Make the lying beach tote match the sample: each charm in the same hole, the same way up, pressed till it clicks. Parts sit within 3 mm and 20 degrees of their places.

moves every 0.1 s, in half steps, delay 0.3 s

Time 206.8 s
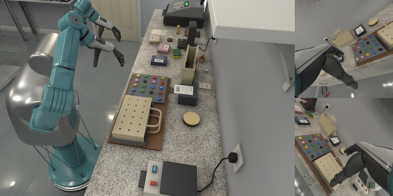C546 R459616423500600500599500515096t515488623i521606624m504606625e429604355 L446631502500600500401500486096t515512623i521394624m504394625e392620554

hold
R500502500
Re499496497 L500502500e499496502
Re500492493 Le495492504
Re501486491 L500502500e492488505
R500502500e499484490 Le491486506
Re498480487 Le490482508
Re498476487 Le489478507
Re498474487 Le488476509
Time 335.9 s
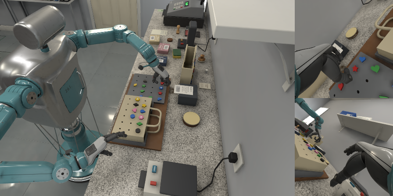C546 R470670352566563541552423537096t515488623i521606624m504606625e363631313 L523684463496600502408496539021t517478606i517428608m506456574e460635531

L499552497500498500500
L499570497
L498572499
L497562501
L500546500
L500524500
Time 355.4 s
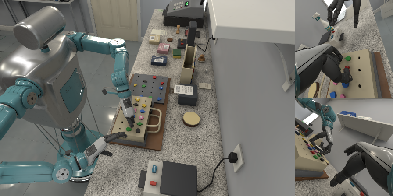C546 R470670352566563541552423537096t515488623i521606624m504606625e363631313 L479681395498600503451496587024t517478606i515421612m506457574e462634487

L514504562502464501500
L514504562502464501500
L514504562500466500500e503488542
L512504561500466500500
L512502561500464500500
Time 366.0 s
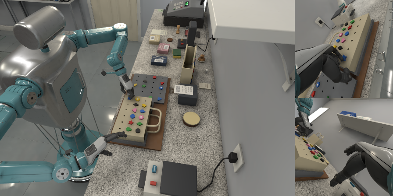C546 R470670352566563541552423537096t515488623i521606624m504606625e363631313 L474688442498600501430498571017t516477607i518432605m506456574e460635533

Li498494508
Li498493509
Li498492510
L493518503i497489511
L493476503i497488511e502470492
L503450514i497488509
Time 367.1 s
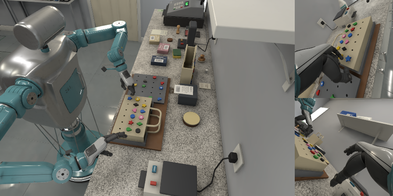C546 R470670352566563541552422537096t515488623i521606624m504606625e363631313 L477681448498600502431497572022t516477607i515422614m506456574e457631540

L562504587498504499500i500501499e462500554
L562506587501506498500
L562510587501506498500
L560520583498506499500
L558532582498506499500
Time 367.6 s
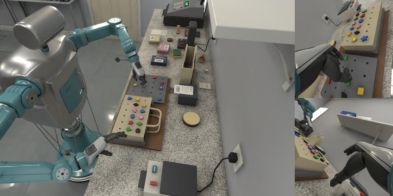C546 R470670352566563541552423537096t515488623i521606624m504606625e363631313 L493683470498600501434498575019t516477607i517429608m506456574e447633555

L556542578
L553546574499504497500
L551546571499506497500
L540536557
L522520530
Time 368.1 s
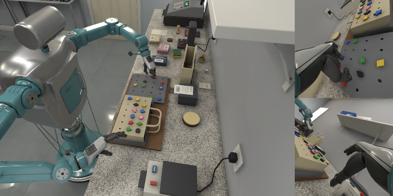C546 R470670352566563541552423537096t515488623i521606624m504606625e363631313 L509690492499600500437499578019t516477607i517429608m506456574e443638560

hold
hold
hold
L500516500e501498498
L500532500501500498500
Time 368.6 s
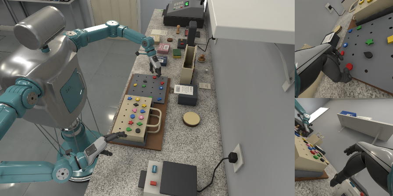C546 R470670352566563541552423537096t515488623i521606624m504606625e363631313 L516696502500600499439500580019t516477607i517429608m506456574e443641560

L498534499
L497528501
L500514500
L500506500
hold
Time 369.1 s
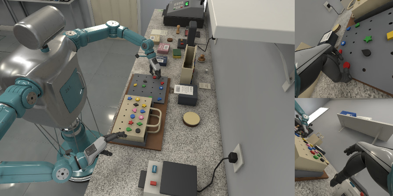C546 R470670352566563541552423537096t515488623i521606624m504606625e363631313 L516702501501600500439500579019t516477607i517429608m506456574e443643559

hold
Lt501498500i501503500
Lt501496499i501505500
hold
Lt500497500i500505500
Lt500498500i500505500
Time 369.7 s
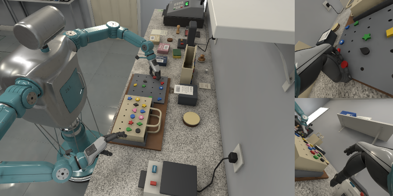C546 R470670352566563541552423537096t515488623i521606624m504606625e363631313 L515703502501600500439500580016t517475607i517431608m506456574e443643559

Li500505500
Lt500502500i500501500
Lt500499499i500502499m500500498
L500496500m500500497
L499474497t501496499i501503499m500500497
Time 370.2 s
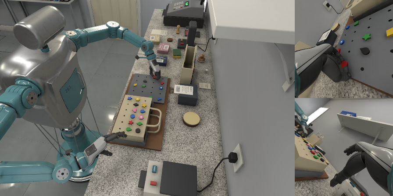C546 R470670352566563541552423537096t515488623i521606624m504606625e363631313 L515703501501600500439500580011t517473607i518436608m506456574e443643559

L496450491i501504499m500500497
L482438468m500500497
L468436441t500497499m500500497
L461440422m500500497e514470488
L458446416m500500497e518470483
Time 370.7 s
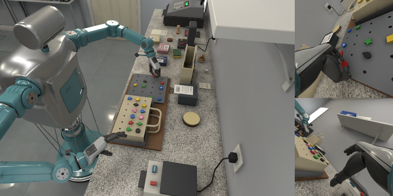C546 R470670352566563541552423537096t515488623i521606624m504606625e363631313 L514695499501600500439500579010t518472607i518436608m506456569e443640560

L454458414e522476476
L450472409e526482469
L450486404499500502500
L451496403
L450502404
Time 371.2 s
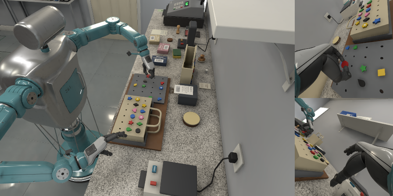C546 R470670352566563541552423537096t515488623i521606624m504606625e363631313 L502682476501600500439500579010t518472607i518436608m506456566e447633555

L449504403
L450504404e536490433
L451502403
L450502404
L449504406
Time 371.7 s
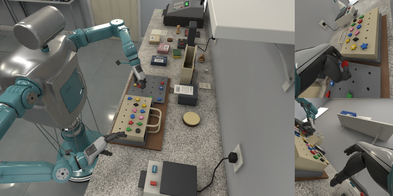C546 R470670352566563541552423537096t515488623i521606624m504606625e363631313 L489682450500600500439500579010t518472607i518436608m506456566e456632540

L455510419
L463514438
L479510466
hold
hold
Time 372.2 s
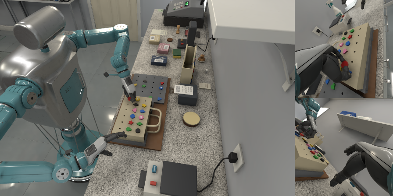C546 R470670352566563541552423537096t515488623i521606624m504606625e363631313 L477684428500600500439500579010t518472607i518436608m506456566e463632521

hold
L500502500
L502506501499502502500
L503510502500500504500
L503510502
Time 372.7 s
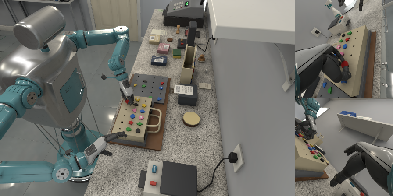C546 R470670352566563541552423537096t515488623i521606624m504606625e363631313 L476684426500600500439500579010t518472607i518436608m506456566e463633520

L500510500
L498510499
L500510500
L502510501e500498500
L502508501
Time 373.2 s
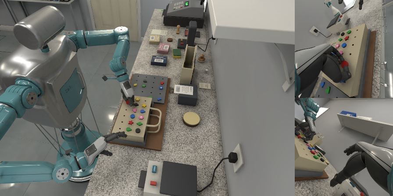C546 R470670352566563541552423537096t515488623i521606624m504606625e363631313 L476687427498600500439499579010t518471607i518436608m506456566e463634520

L500506500t499499499m500499500
Lt499498499i500505498
L500500500
hold
hold
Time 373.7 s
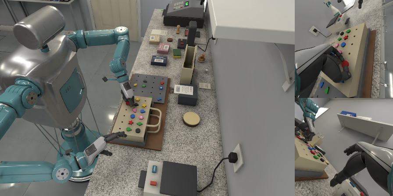C546 R470670352566563541552423537096t515488623i521606624m504606625e363631313 L476688427498600500439499579010t518471606i518436608m506456565e463634520

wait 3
Lt500499499i501504498
Li500501500
Lt500501500i500499500
Lt500502500
Lt500503500i500498500
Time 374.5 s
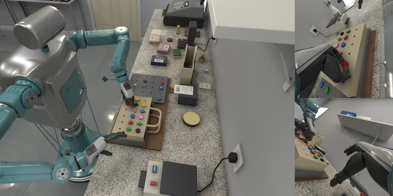C546 R470670352566563541552423537096t515488623i521606624m504606625e363631313 L476688427498600500439499579010t518471607i518436608m506455566e463634520

Lt500503500i500497500
Lt499503500i499496500
Lm500501503
Li500498499m500501505
Lm500500506
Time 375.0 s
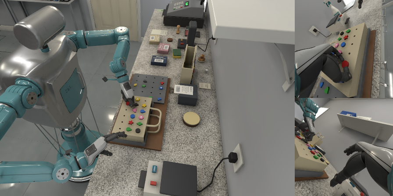C546 R470670352566563541552423537096t515488623i521606624m504606625e363631313 L476688427498600500439499579016t517475606i517432609m506455566e463634520

L500498500t500499500m500500505
L500486500m500500504
L499474502
L493480512504500500500
L487494522506502501500
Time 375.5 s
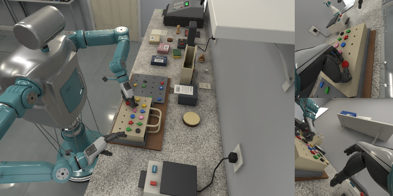C546 R470670352566563541552423537096t515488623i521606624m504606625e363631313 L476687427498600500439499579017t517475606i517431608m506456573e463634520

L484500526504502500500
L484504526
L492512516
L497522505
L500526500
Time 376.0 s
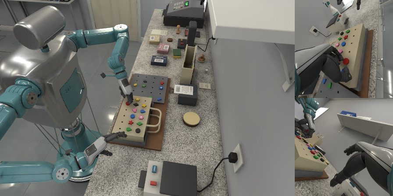C546 R470670352566563541552423537096t515488623i521606624m504606625e363631313 L473685432498600503440497580016t517475606i517431608m506456574e462632524

L500528500
L499534502
L496540502i499498503
L495538504i499497505
Li498496507
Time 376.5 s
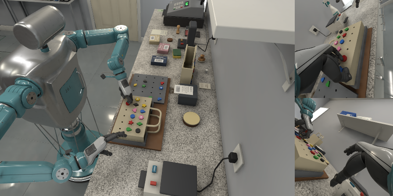C546 R470670352566563541551422537096t515488623i521606624m504606625e363631313 L473688432500600501440499580015t517475606i518433604m506456574e462635525

Li498495508
Li498495509
L494526506t500502500i498492509
L494488506i497491510e501478494
L499452506509502505500i497491509e499458497
L521454512503512502500i498493505e495468511
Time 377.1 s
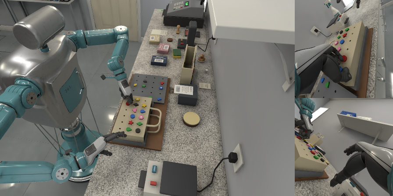C546 R470670352566563541552423537096t515488623i521606624m504606625e363631313 L473688432500600499440501580014t517475606i518434604m506456574e462635525

L540480522502524501500i500502497
L552500529500532500500i501505495
L555504529498534499500i501505495
L554506530498534499500
L554506530498534499500
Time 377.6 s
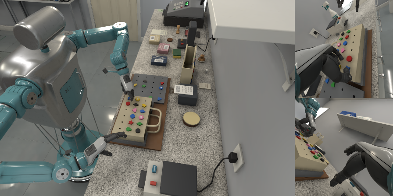C546 R470670352566563541552423537096t515488623i521606624m504606625e363631313 L478681436498600503450497586020t517477606i516426612m506456574e461631529

L556506531498534499500
L554508530498534499500
L553506528498534499500
L553506528498534499500
L554506530499532497500
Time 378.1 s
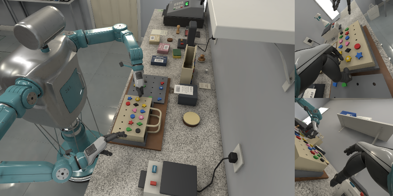C546 R470670352566563541552423537096t515488623i521606624m504606625e363631313 L493683444499600501479499598018t517477606i517430608m506456574e460636532

L551506528499530497500
L532504517501520498500
hold
hold
hold
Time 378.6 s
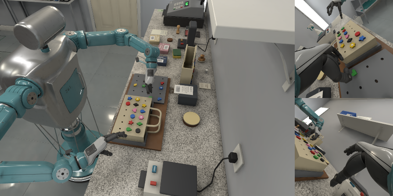C546 R470670352566563541552423537096t515488623i521606624m504606625e363631313 L507684451500600499507501600018t517477606i517430608m506456574e462640525

L499526502500496500500
L499552502500494500500e495520509
L497570501500494500500e493528508
L498572499498494499500e495532504
L498564499
